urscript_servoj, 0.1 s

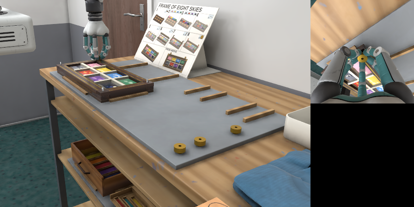R joints -42 59 72 0 49 129, 545 439 63, 0 -1 -100, 5 -100 1, 20, tips 0 -17 146, 16 -5 146, 11 16 146, -11 15 146, -16 -6 146. Torso joints 776. Base. Camera -13 -855 369, 52 78 -36, 83 -55 0
servoj([-0.7350, 1.0277, 1.2594, -0.0037, 0.8566, 2.2579])
rq_move(222)
set_thumb([0.000, -0.017, 0.146])
set_index([0.016, -0.005, 0.146])
set_middle([0.011, 0.016, 0.146])
set_ring([-0.011, 0.015, 0.146])
set_little([-0.016, -0.006, 0.146])
set_torso([0.776])
set_base([0.000, 0.000, 0.0000])

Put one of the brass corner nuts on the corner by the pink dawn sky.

servoj([-0.7332, 1.0244, 1.2666, -0.0010, 0.8430, 2.7167])
rq_move(244)
set_thumb([0.000, -0.016, 0.145])
set_index([0.015, -0.005, 0.145])
set_middle([0.010, 0.015, 0.145])
set_ring([-0.010, 0.014, 0.145])
set_little([-0.015, -0.005, 0.145])
set_base([0.000, 0.000, -0.0002])
